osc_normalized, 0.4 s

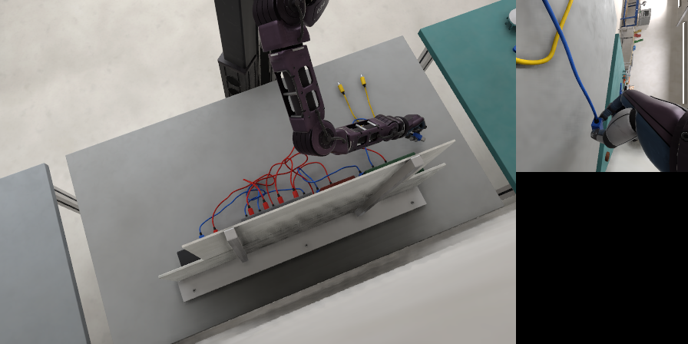R 526 -50 890, 70 1 -71, -2 100 -1, 3, tips 13 28 104, 14 51 106, 5 37 56, -8 33 50, -18 33 45. Base. Camera 337 -712 2058, -16 26 -95, 87 48 -2

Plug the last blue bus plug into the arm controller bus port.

[-0.260, -0.320, 0.367, 0.004, -0.011, -0.410, 1.00, 0.005, 0.007, -0.002, 0.003, -0.007, -0.004, 0.000, 0.001, -0.013, 0.001, 0.005, -0.013, -0.002, 0.004, -0.010, 0.000, 0.000, 0.000]
